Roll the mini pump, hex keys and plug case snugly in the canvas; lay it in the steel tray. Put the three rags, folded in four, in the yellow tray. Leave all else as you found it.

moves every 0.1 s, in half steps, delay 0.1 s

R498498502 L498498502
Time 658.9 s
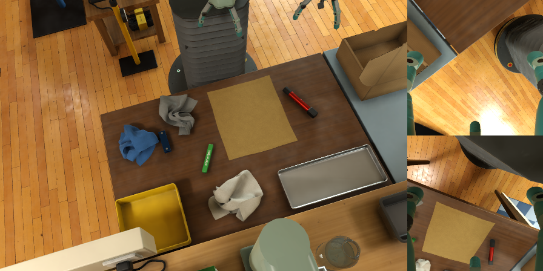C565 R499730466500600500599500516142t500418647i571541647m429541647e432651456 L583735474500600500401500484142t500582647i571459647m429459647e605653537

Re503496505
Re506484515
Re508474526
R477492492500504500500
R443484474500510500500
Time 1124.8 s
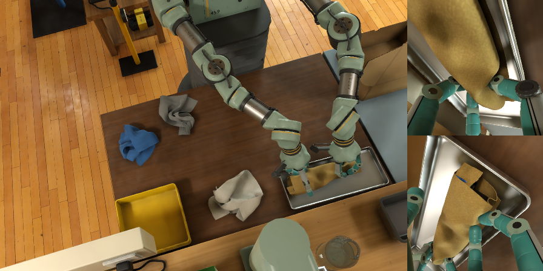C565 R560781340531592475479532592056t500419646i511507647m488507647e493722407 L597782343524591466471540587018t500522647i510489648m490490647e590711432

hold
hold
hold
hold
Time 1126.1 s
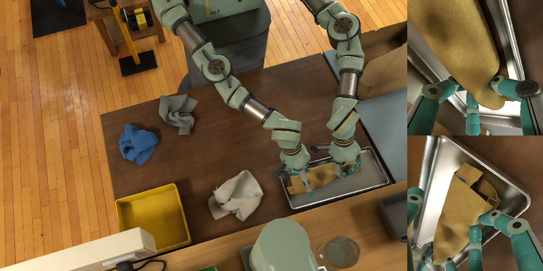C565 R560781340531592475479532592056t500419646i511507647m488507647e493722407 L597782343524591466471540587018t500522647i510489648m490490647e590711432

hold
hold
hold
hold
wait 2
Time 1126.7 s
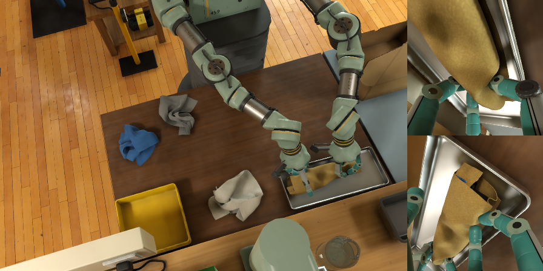C565 R560781340531592475479532592056t500419646i511507647m488507647e493722407 L597782343524591466471540587018t500522647i510489648m490490647e590711432

hold
hold
hold
hold
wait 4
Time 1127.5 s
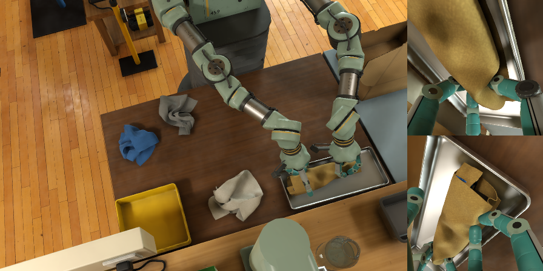C565 R560781340531592475479532592056t500419646i511507647m488507647e493722407 L597782343524591466471540587018t500522647i510489648m490490647e590711432

hold
hold
hold
hold
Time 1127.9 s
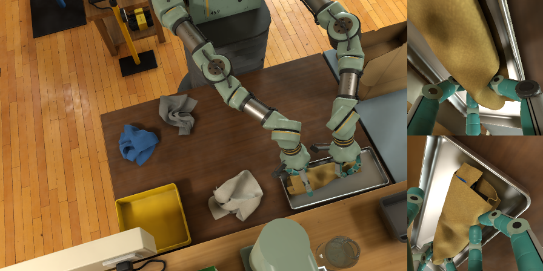C565 R560781340531592475479532592056t500419646i511507647m488507647e493722407 L597782343524591466471540587018t500522647i510489648m490490647e590711432

hold
hold
hold
hold
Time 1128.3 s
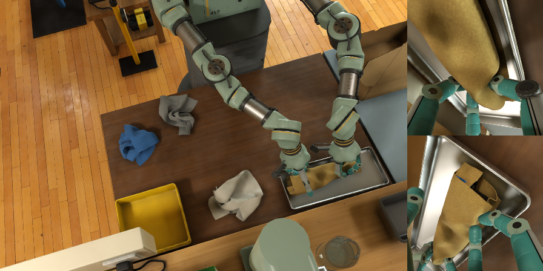C565 R560781340531592475479532592056t500419646i511507647m488507647e493722407 L597782343524591466471540587018t500522647i510489648m490490647e590711432

hold
hold
hold
hold
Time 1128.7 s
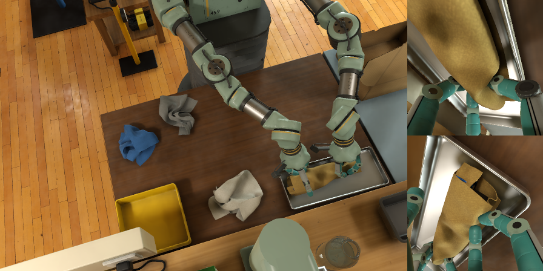C565 R560781340531592475479532592056t500419646i511507647m488507647e493722407 L597782343524591466471540587018t500522647i510489648m490490647e590711432

Lt500508499i508500499m492500499
Lt500511499
Lt500511500
Lt500509501i507498500m493497500
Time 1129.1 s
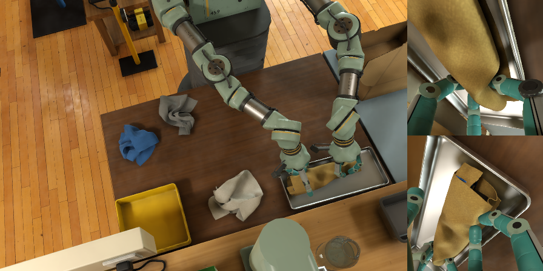C565 R560781340531592475479532592056t500419646i511507647m488507647e493722407 L597782343524591466471540587024t500525646i515490647m486490646e590711432

hold
hold
hold
hold
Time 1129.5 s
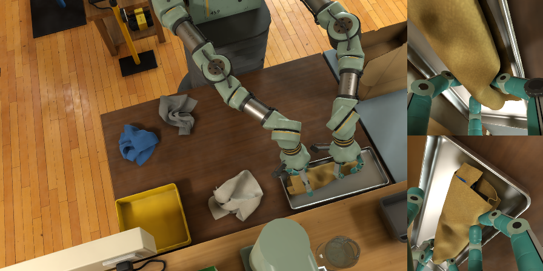C565 R560781340531592475479532592056t500419646i511507647m488507647e493722407 L597782343524591466471540587035t500528645i521488647m479488646e590711431

hold
R492496509 L497500506
R492494511 L497496508
R490492511 L497492508
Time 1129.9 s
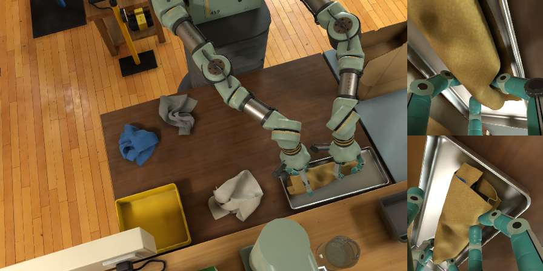C565 R560781340531592475479532592056t500419646i511507647m488507647e493722407 L597782343524591466470540587036t500528645i522488647m479488646e590711431

R492490511 L497490508
R492488511 L499488508
R492486511 L499486508
R492482513 L496480510
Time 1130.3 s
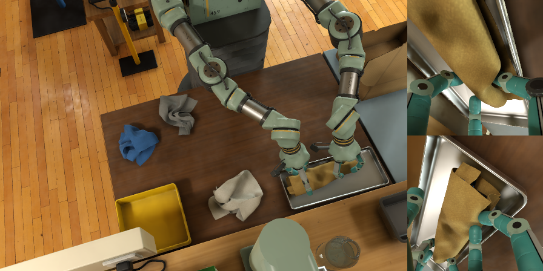C565 R559780341531592475479532592056t500419646i511507647m488507647e490722405 L597781343524591466471540587038t500532646i522488647m479488646e591710432

R490480512 L496476510
R489476514e484486489 L494472511
R489474514 L494470509
R489474514 L494470511
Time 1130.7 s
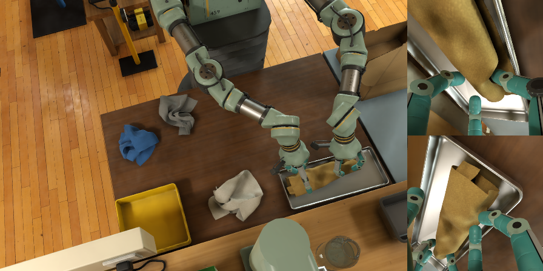C565 R559778342531592475479532592056t500419646i511507647m488507647e486722403 L597779344524591466471540587039t500534646i522488647m479488646e592708433

R487472514 L496470512
R485468518 L494466513
R479460519 L489462516e501472504
R476454522 L485458518
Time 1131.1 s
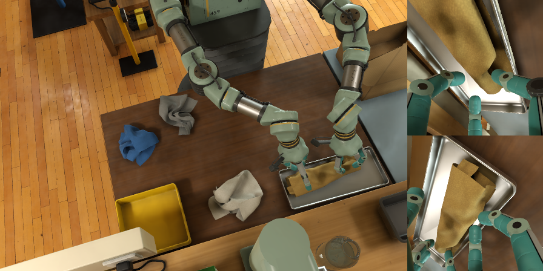C565 R558774344531592475479532592056t500419646i511507647m488507647e482719400 L597774345524591466471540587039t500534646i522488647m479488646e594705434

R472452522 L482456521
R474450524 L483454519
R474450522 L485454520
R474450522 L486456520
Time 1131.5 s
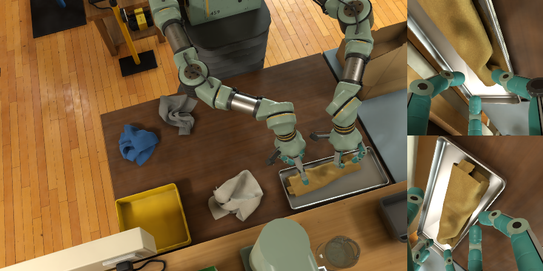C565 R554768347531592475479533592056t500419646i511507647m488507647e475715398 L595768348524591466471540587039t500534646i522488647m479488646e596698436

R476454522 L486458520
R481464517 L487468516
hold
L495490505
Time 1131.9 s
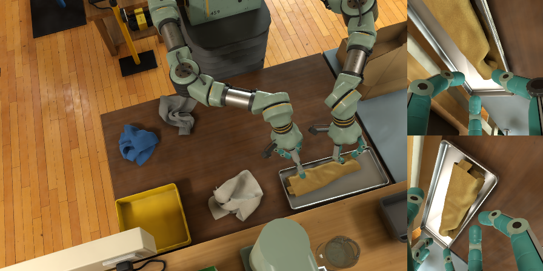C565 R551761350531592475479533592056t500419646i511507647m488507647e469712396 L593762350524591466471540587039t500534646i522488647m479488646e597694438

hold
hold
hold
hold
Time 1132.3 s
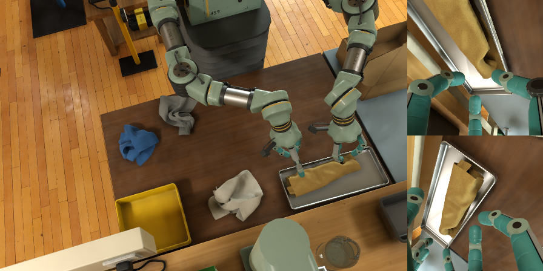C565 R551760350531592475479532592056t500419646i511507647m488507647e469711396 L593761351524591466471540587039t500534646i522488647m479488646e597693438

B500494500
B500483500
B500469500
B499457500
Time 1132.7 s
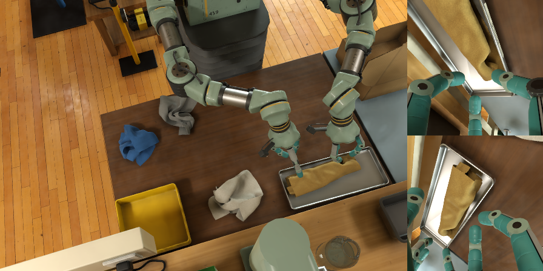C565 R548760349530592475478532592056t500419646i511507647m488507647e466711395 L590762350524591466470540587039t500534646i522488647m479488646e594693437

B499448500
B499440501
B499435501
B499433501
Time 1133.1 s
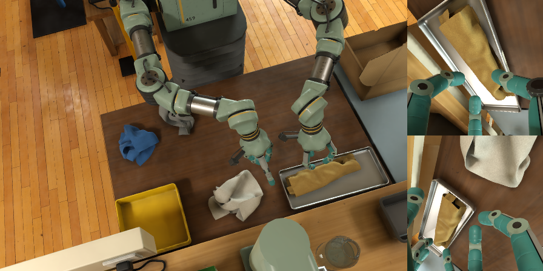C565 R524760343531592475479532592056t500419646i511507647m488507647e445711389 L566761344524591466471540587039t500534646i522488647m479488646e574693432

B499434500
B499436500
B499441500
B499449500
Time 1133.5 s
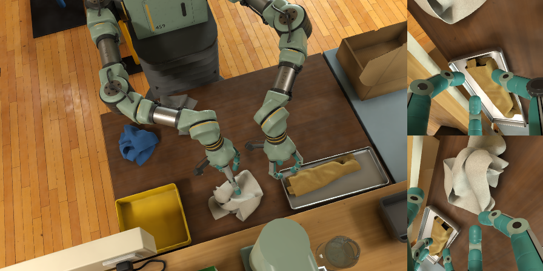C565 R498760336531592475478532592056t500419646i511507647m488507647e420711382 L540761337524591466470540587039t500534646i522488647m479488646e548693425

B500459500
B500470500
B500483500
hold
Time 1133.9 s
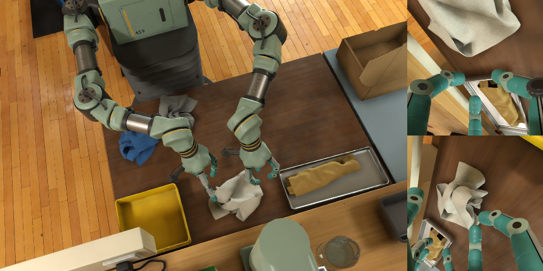C565 R483760332531592475479532592056t500419646i511507647m488507647e402711378 L524761333525591467471540587039t500534646i522488647m479488646e531693420

hold
hold
hold
hold
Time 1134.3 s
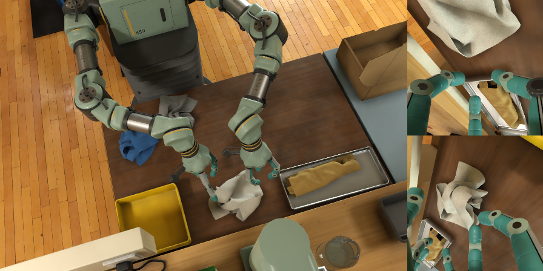C565 R484760332531592475478532592056t500419646i511507647m488507647e401711377 L526762333524591466470540587039t500534646i522488647m479488646e529693420

hold
hold
hold
hold
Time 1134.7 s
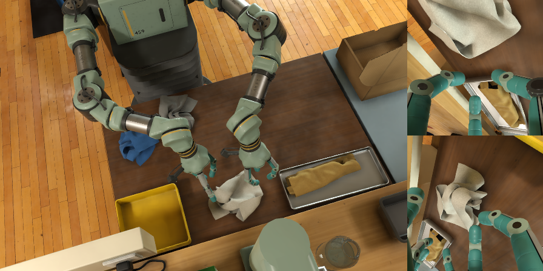C565 R483760332531592475478532592056t500419646i511507647m488507647e401711377 L525761333524591466470540587039t500534646i522488647m479488646e529693420

R494496511502506500500t500519501i508504500m493504500 L499494516500516498500t500496500i504497500m495497500
R489496518504510501500t500524501 L502488527501530496500
R486496526508516501500t500522500 L504484537501544494500t500497500m496498500
R487496530508518501500t500516499 L503482541501548492500
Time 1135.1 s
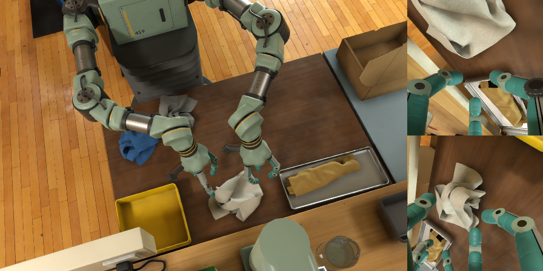C565 R482760333530592475481531593052t500439648i517510647m483510647e400711377 L525761335522591465478540589042t500530646i525486647m475485646e532693422

R487496530508518503500t500513500 L505484543501550492500
R487496530508518503500t500511500 L505486543501550492500
R487496530510518504500t500512500 L505486541501550492500
R485498528510518502500t500512500 L505484541501552492500
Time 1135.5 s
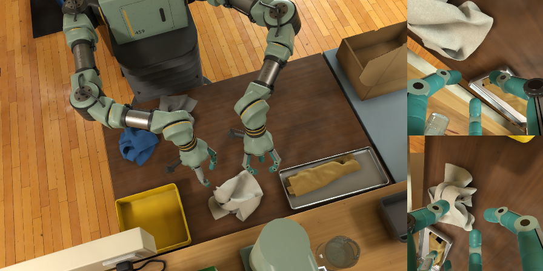C565 R481760338526594476490527596044t500455647i519511647m481511647e399709377 L526759341516590460504540592043t500530646i526485647m474485646e540692429

R487498530510518502500t500513500 L503484541501552492500
R485496530508518501500t500513500 L505484543501552492500
R487496530508518501500t500513500 L503484543501550492500
R487496530508518501500t500505498i493496497m507496497 L505484541501550492500
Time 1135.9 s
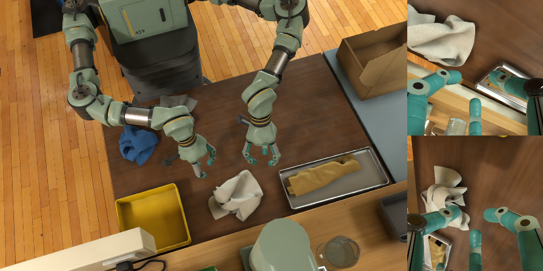C565 R479760342523595478499522597033t500470647i519511647m481511647e398707377 L527757347508590457531539587043t500530646i526485647m474485646e548693436

R487496530510518502500t500504500i500500499m500500499 L505484541501550492500
R485496528510518504500t500503500i501500500m499500500 L505484541501550492500
R485496528510518504500i503502501 L503484541503552492500
R485496528510518502500 L503484541503552492500e523508532
